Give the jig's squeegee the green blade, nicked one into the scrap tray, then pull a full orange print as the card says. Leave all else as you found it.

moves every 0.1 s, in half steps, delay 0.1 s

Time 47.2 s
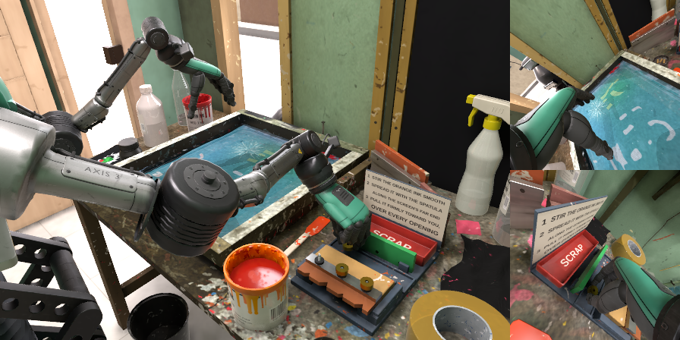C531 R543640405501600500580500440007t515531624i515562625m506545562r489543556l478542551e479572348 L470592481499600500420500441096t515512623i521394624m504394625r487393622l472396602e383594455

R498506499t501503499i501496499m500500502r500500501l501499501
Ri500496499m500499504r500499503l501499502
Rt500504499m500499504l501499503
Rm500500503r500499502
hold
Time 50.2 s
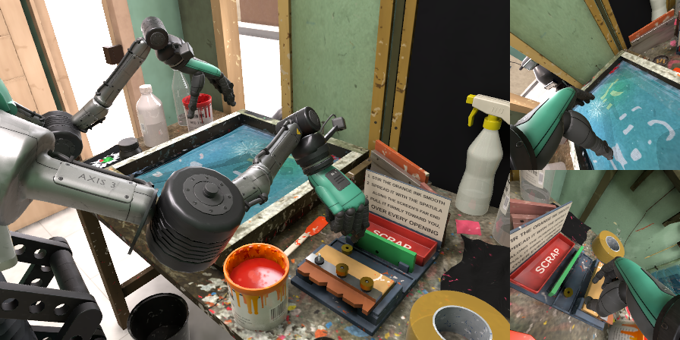C531 R538626395500600501567501426017t515524624i515570625m506543572r490541563l478541557e482571340 L470592481499600500420499441096t515512623i521394624m504394625r487393622l472396602e383594455

R481492415499532502500
R489498432499534502500r500499501l501499501
R490500455498532501500r500499501
R496500480498520501500
R498500493r500500501l501499501
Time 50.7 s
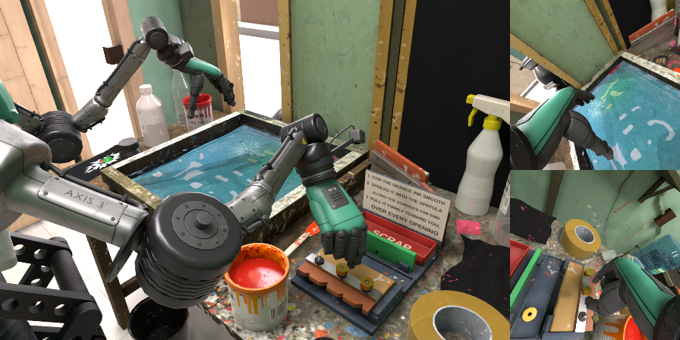C531 R535624378500600500544500410018t515524624i515570625m507544574r490540565l478540559e481571328 L470592481499600500420500441096t515512623i521394624m504394625r487393622l472396602e383594455

hold
hold
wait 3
R502508501
R502518501
R500528500
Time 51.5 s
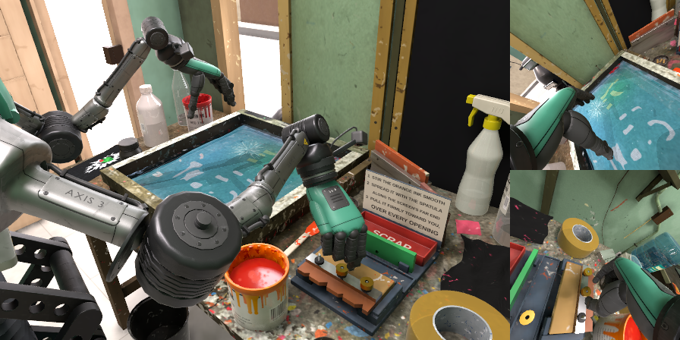C531 R535625378500600500543500410018t515524624i515570625m507544574r490540566l479539560e481571328 L470592481499600500420500441096t515512623i521394624m504394625r487393622l472396602e383594455

R500530500
R500524500
R499514502
hold
hold
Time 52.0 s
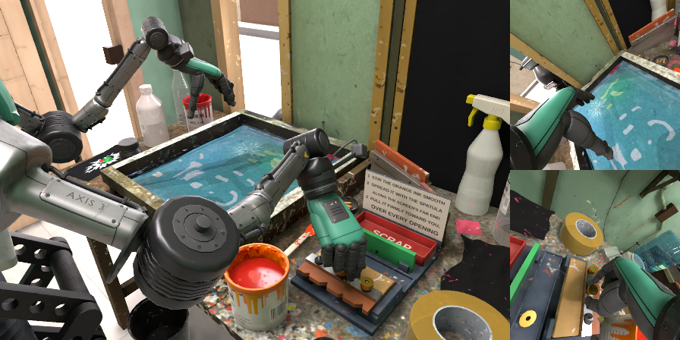C531 R535631378499600500543500410018t515524624i515570625m507544574r490540566l479539560e480573329 L470592481499600500420500441096t515512623i521394624m504394625r487393622l472396602e383594455

hold
Rt500504500i500495500
hold
Ri500495500
Rt500503500i500495500
hold
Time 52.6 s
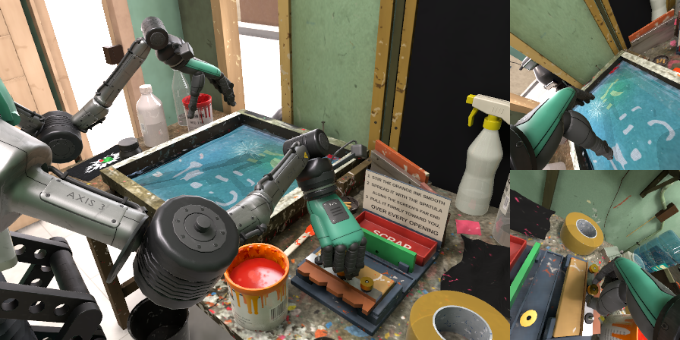C531 R535631378500600500543500410012t515528624i515565626m507544574r490540566l479539560e480573329 L470592481499600500420500441096t515512623i521394624m504394625r487393622l472396602e383594455

Rt500503501i500499500
Rt500501500i501496499
Rt501507498i502490497m500500498r500500498l500500498
R500500500t501513496i503484495m500500497r500500497
Rt501514495i502483494m500500497l501500497
R500498500502476501500t501515495i502482494m500500497r500500497
R500498500502432499500m500500497r500500497l501501497e501482434
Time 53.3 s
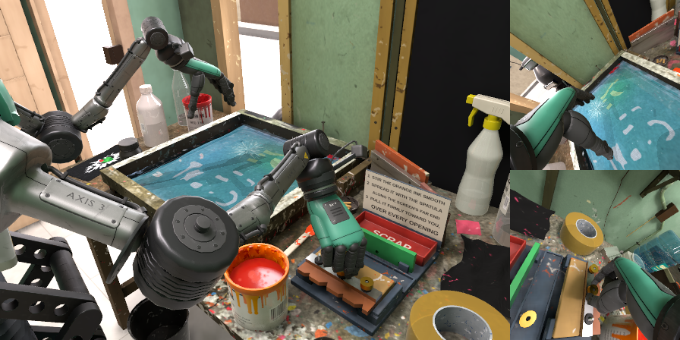C531 R535631378499600500544500410007t515531624i515562625m507544571r490540563l479539557e480573329 L470592481499600500420500441096t515512623i521394624m504394625r487393622l472396602e383594455

R500498500502400499500m500500497r500500497
R499498498502388499500m500500497r500500497l500500498
R499500498502386499500i503484495m500500497r500501497l500500498
R499498498502386499500e485446408
R499498498502386499500m500500497r500501497l500501498
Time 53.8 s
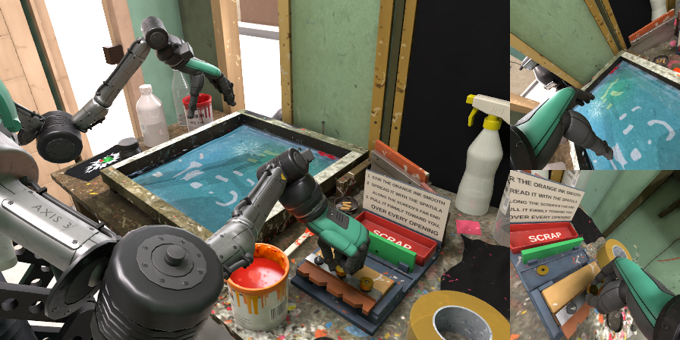C531 R535631378500600500598500480007t516530624i516561625m507544566r490541559l479540553e478566308 L470592481500600500420500441096t515512623i521394624m504394625r487393622l472396602e383594455

R499500498502386501500t500514496i502486495m500500497
R499500498502396501500t500513497i501487496r500501498
R499500496504414499500t500511497i501488496m500501498l500501499e497464476
R499500496504426499500t500510497i502489496r500501499
R501500496502432501500t500507498i502491497r499502499l500501499
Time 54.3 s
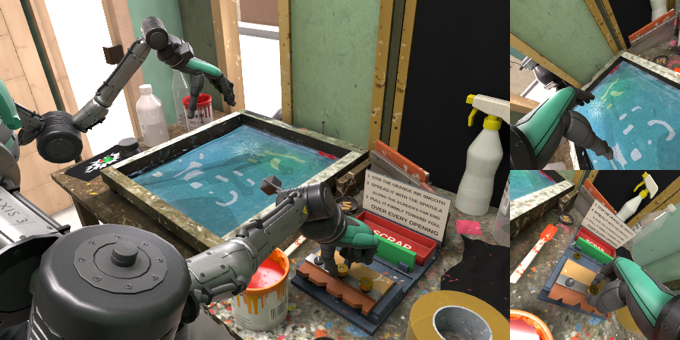C531 R534631378500600500576500565008t516531624i515562626m507545563r490542556l478541551e476554294 L470592481499600500420499441096t515512623i521394624m504394625r487393622l472396602e383594455

R501500496502432501500
R501500496502432501500t500509497i502488496m500500501r500501500
R501500498502432501500t500514495i502483494
R501500498502424501500i502482494
R501498498502414501500t500514496
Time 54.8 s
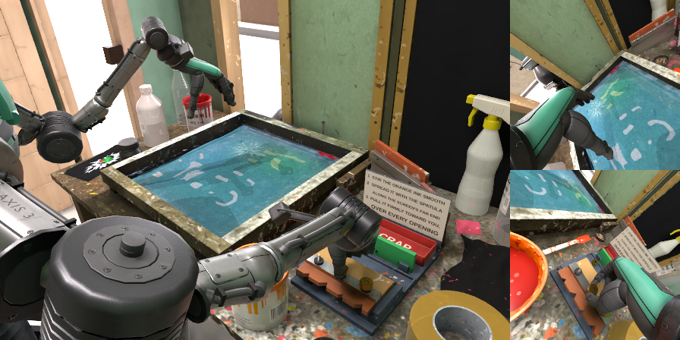C531 R534631377500600499524501597007t517532623i515563625m507545563r490543556l478542551e477554296 L470592481500600500420500441096t515512623i521394624m504394625r487393622l472396602e383594455

R501498498504404501500
R502498499502394501500t499514496
R502498501502388499500e539514622
R502498501502386499500
R501498502500406500500
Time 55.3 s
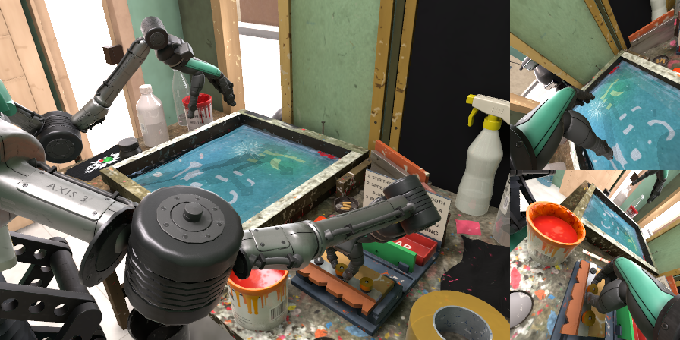C531 R534631377501600501438500578007t517532624i515563626m507545563r490543556l478542551e483561316 L470592481500600500420500441096t515512623i521394624m504394625r487393622l472396602e383594455

R499498502499448502500
Rt499512496
hold
Rt499511497i503484495
hold
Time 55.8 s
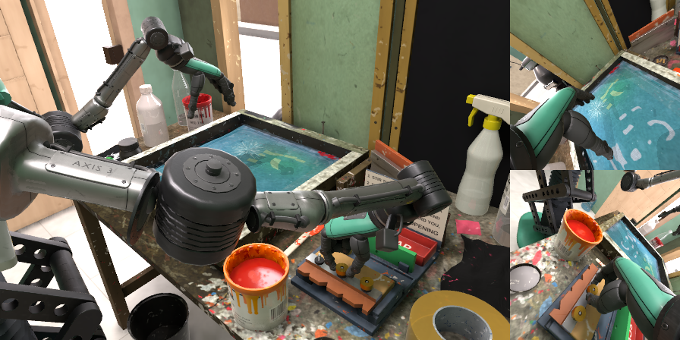C531 R534631377500600501416499554007t516531624i515562625m507545563r490543556l478542551e486561333 L470592481499600500420500441096t515512623i521394624m504394625r487393622l472396602e383594455

Rt499509497i502488496
R500498500500496500500t500504499i500495499
R498496499500500500500t500500499i499501500
R500498500498538499500t500499500i500501500
R500498500498582501500t500499500i500502500
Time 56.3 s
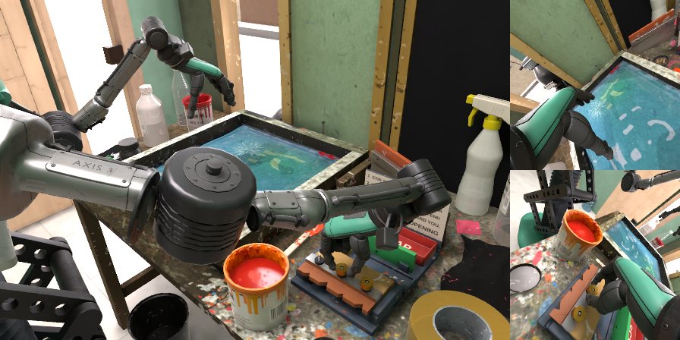C531 R534631377500600500417500556010t516529624i515563626m507545563r490543556l478542551e486561333 L470592481499600500420499441096t515512623i521394624m504394625r487393622l472396602e383594455

R499498498499608502500t500498500i500503500e472496362
R497498497499614502500t500495500i500506500m500500501r500499501l500500501
R496498499499612502500i500506499m500499505r500498503l500498504
R498498499499606502500i500504499m500500506r500497504l500499503
R500500500500594500500i500501500m499500506r500498506l501498505
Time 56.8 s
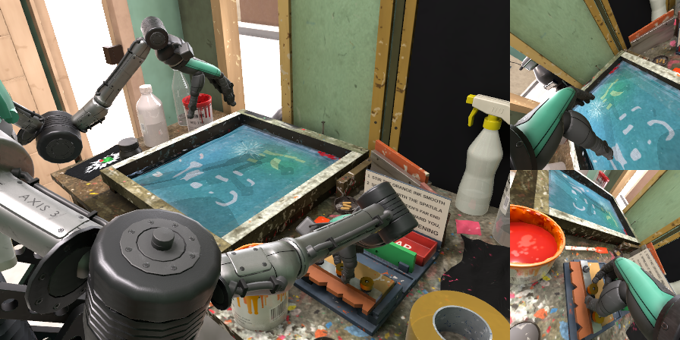C531 R534631377500600499496501600018t516525624i515570625m507545566r490542558l478541553e480559304 L470592480500600500420500441096t515512623i521394624m504394625r487393622l472396602e383594455

R499500502500580500500i500499500m499499505r500499504l501500503
R499500502500570500500m500500502l500500503
R499500502500568500500t500500501m500500502r500500502l500500502
R499500502500570500500m500500502r500500502
R501500502500572500500r500500502
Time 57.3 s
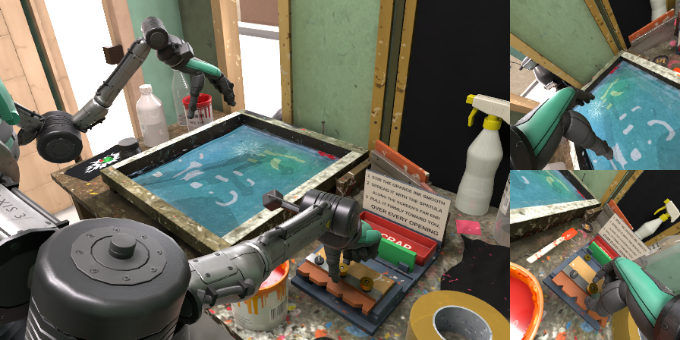C531 R534631377499600499561501580018t516524624i515570625m506544572r490540564l478540558e476553294 L470592481499600500420499441096t515512623i521394624m504394625r487393622l472396602e383594455

R504500501500576500500r500500502l501500501
R504498501498590499500m500500501
R502498501498606499500
R504498501498616499500l500499501
R502500501498616499500e522548580
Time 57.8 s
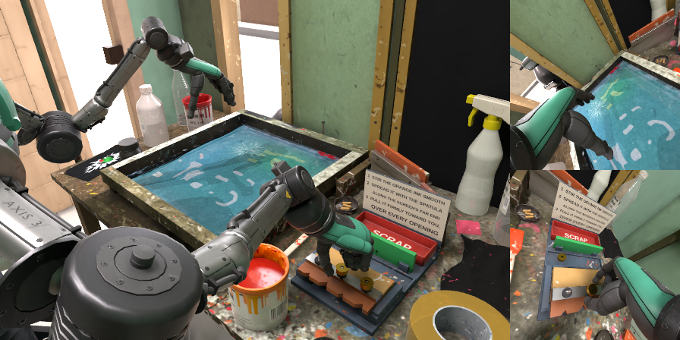C531 R535631378499600501599501512018t516524625i515570625m506544574r490540566l479540559e477558297 L470592481499600500420500441096t515512623i521394624m504394625r487393622l472396602e383594455

R501500502498616501500
R501500502496616501500
R499500502497616503500
R498500501497608503500
R496500501497570503500e505510568
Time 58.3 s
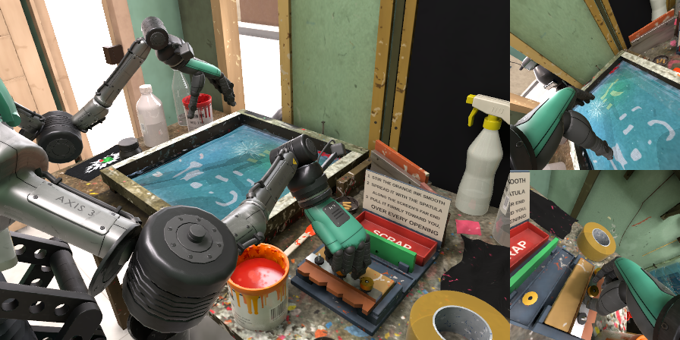C531 R535631378500600502561501421018t516524625i515570625m506544574r490540566l479539560e480570320 L470592481499600500420500441096t515512623i521394624m504394625r487393622l472396602e383594455

hold
hold
hold
Rt500504499i500498500
Rt500506499i500496500
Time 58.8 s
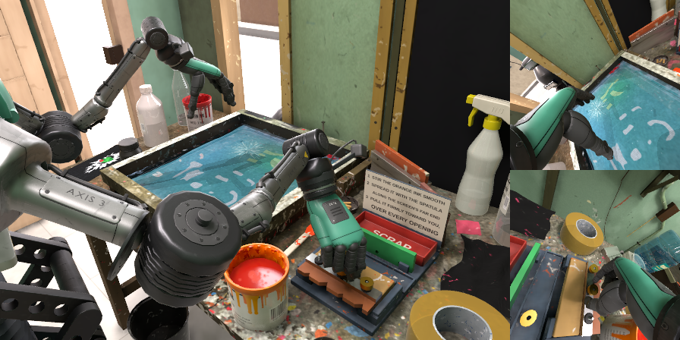C531 R535631378500600501543501410018t516524625i515570625m506544574r490540566l479539560e481571329 L470592481499600500420500441096t515512623i521394624m504394625r487393622l472396602e383594455

Rt499505500
Rt499503500i499496500
Rt500503500i500496500
Rt500502500i500496500
Rt500503499
Rt501508498i501492498m500500497r500500498l500501498
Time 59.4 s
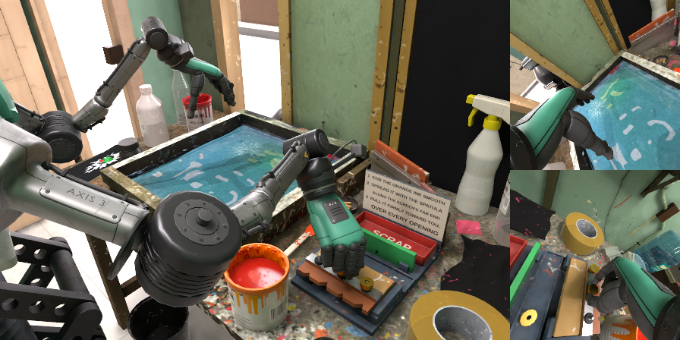C531 R535631378500600500543501410009t515530624i515565626m506544574r490540566l479539560e481571329 L470592481499600500420500441096t515512623i521394624m504394625r487393622l472396602e383594455

R500500500500494500500t501511497i502489497r500500497l501500497
R501500498500456500500i502489496m500500497l501501497
R501498498501414498500t501512496i502488496m500500497r500500497l501501497
R499498496502392499500t500513496i501488496m500500497r500500497
R499498496502386499500t500515495i501488496m500500497r500500497l500500498
